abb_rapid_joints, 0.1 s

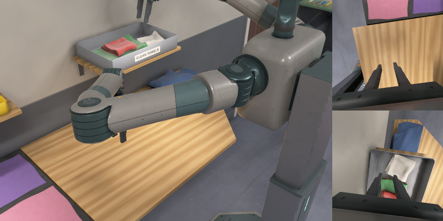R joints 107 10 -88 52 -90 93 -48, 809 -81 489, 26 0 -97, -97 0 -26, 40. L joints 95 73 -106 125 85 -80 -37, 459 397 213, 0 0 -100, 100 0 0, 43. Torso joints 812. Base. Camera -362 1008 1015, 56 -61 -56, -73 -68 0
T_ROB_R: MoveAbsJ [107.0,10.4,-87.9,52.5,-90.1,92.8,-47.9], vmax, fine, tool0;
T_ROB_R: g_MoveTo 40.4;
T_ROB_L: MoveAbsJ [95.4,72.8,-105.8,125.3,84.9,-80.2,-37.4], vmax, fine, tool0;
T_ROB_L: g_MoveTo 42.6;
Set_torso [811.9];
Set_base [0.0,0.0,0.0];

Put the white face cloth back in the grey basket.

T_ROB_R: MoveAbsJ [107.2,11.2,-87.8,54.2,-89.9,93.1,-46.9], vmax, fine, tool0;
Set_base [-0.1,0.0,0.0];
